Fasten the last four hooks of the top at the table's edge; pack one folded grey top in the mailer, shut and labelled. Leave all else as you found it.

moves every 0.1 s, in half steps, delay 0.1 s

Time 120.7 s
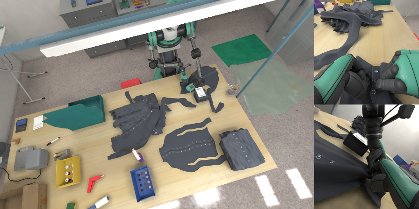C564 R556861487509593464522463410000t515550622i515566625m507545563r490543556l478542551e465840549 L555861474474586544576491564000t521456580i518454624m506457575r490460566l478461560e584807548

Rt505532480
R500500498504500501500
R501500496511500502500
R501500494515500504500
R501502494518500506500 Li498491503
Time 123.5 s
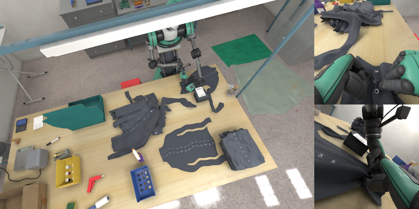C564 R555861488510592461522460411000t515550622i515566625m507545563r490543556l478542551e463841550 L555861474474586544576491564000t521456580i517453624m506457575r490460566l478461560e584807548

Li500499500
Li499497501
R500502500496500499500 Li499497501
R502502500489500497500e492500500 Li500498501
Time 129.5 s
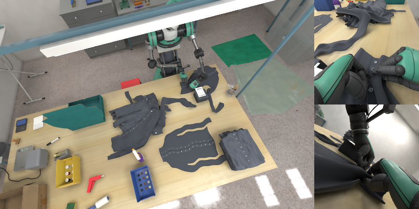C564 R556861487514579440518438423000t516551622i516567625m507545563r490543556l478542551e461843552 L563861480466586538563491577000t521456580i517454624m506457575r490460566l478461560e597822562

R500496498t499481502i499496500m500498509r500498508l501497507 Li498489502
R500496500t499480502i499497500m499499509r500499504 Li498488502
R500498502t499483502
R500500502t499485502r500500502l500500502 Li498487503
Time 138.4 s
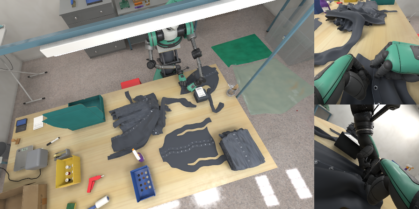C564 R551861478513586451522450416000t521544580i517547624m506544574r490540566l478539560e459840548 L557861473472586543573490568000t521456580i517452625m506457575r490460566l478461560e587810550

R499502496503500489500i499502501
R497502497507500480500
R495502495508500473500
R495502495508500473500
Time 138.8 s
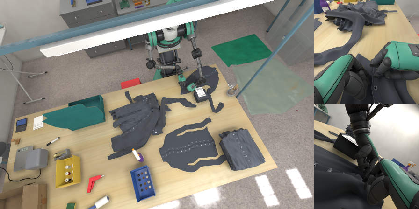C564 R551861478520586454518450415000t521544580i517548625m506544574r490540566l478539560e457841549 L557861473472586543573491568000t521456580i517452625m506457575r490460566l478461560e587810550

R493502496508500473500e475504508
R495502495508500473500
R495502495506500474500
R495504495506500474500
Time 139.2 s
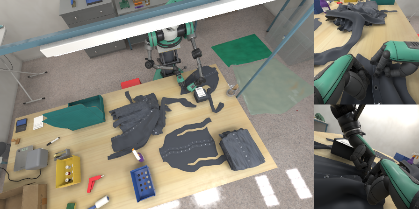C564 R551861478534584458510452413000t521544580i517547624m506544574r490540566l478539560e453842551 L557861473472586543573491568000t521456580i517452625m506457575r490460566l478461560e587810550

R496502499504500483500
hold
R500502498
R501502498
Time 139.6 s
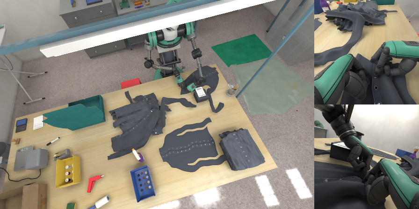C564 R550861478544580460504453412000t521544580i517548624m506544574r490540566l478539560e451843554 L557861473472586543573491568000t521456580i517452625m506457575r490460566l478461560e587810550

hold
hold
R501502496510496500500
R500502492520492499500
R498500490524490498500
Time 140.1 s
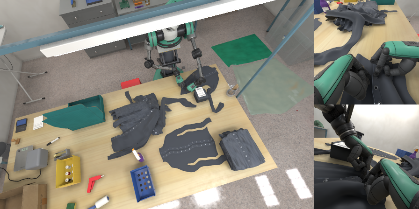C564 R551861477544581461504455411000t521544580i517548624m506544574r490540566l478539560e451842553 L557861473472586543573491568000t521456580i517452625m506457575r490460566l478461560e587810550

R498500490524488498500 Li498492502
R500502492524488498500i499503501
R500502490522490499500
R501504494516494500500
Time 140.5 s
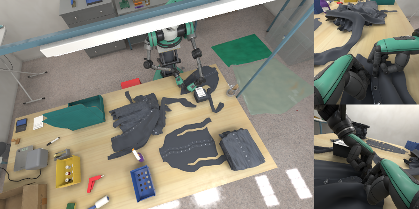C564 R550861477548585479510470405000t521544580i517547624m506544574r490540566l478539560e449839548 L557861473472586542573491568000t521456580i517452625m506457575r490460566l478461560e587810550

R499506496e495490489
R500508498
hold
R500508498500500500500
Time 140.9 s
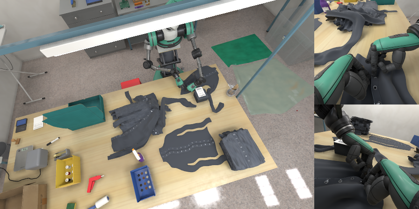C564 R550861476549586486513477404000t521544580i517548625m506544574r490540566l478539560e448837545 L557861473472586542573491568000t521456580i517452625m506457575r490460566l478461560e587810550

hold
hold
R500508502
R499508504
R498508507 Li498493502
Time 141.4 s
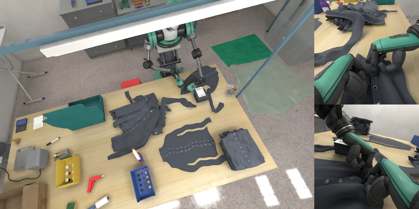C564 R550861476549586486513477404000t521544580i517549625m506544574r490540566l478539560e448837545 L557861473472586542573491568000t521456580i517452625m506457575r490460566l478461560e587810550

R498508507
R498508507
R498508507i500498499
R498508507
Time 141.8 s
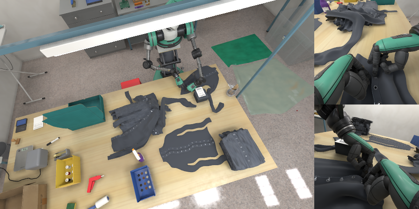C564 R550861478549586486513477404000t521544580i516552626m506544574r490540566l478539560e447837546 L557861473472586542573491568000t521456580i517452625m506457575r490460566l478461560e587810550

R498508507i501496499
Ri501495498
R499508504i501494498
Ri501493498
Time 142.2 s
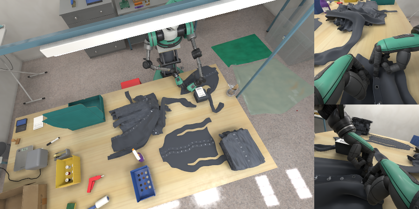C564 R550861479549586486513477404000t521544580i517552626m506544574r490540566l478539560e447837547 L557861473472586542573491568000t521456580i517452625m506457575r490460566l478461560e587810549

Ri501492497
Ri501492497
Ri501492497
R499506506i501492497
R498506511i501491497
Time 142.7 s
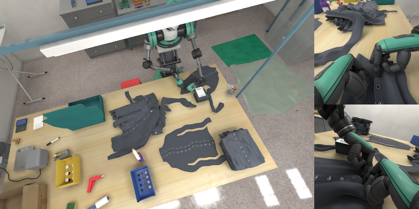C564 R550861479549586486513477404000t521544580i517550625m506544574r490540566l478539560e447837547 L557861473472586542573491568000t521456580i517452625m506457575r490460566l478461560e587810550

R497506513
R498506511i501494498
R498506511
hold
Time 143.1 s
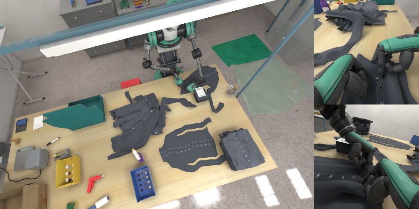C564 R549861480549586486513477404000t521544580i518546624m506544574r490540566l478539560e446838548 L557861473472586542573491568000t521456580i517452625m506457575r490460566l478461560e587810550

R499504506i500497499
hold
hold
Ri500498499
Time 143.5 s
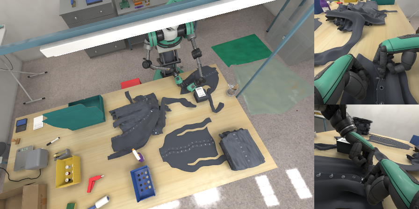C564 R549861481549586486513477404000t521544580i517546624m506544574r490540566l478539560e446838548 L557861473472586542573491568000t521456580i517452625m506457575r490460566l478461560e587810550

hold
R502500501496502499500
R505490503489506498500
R505480505487508497500
R501474504486508495500i499502501
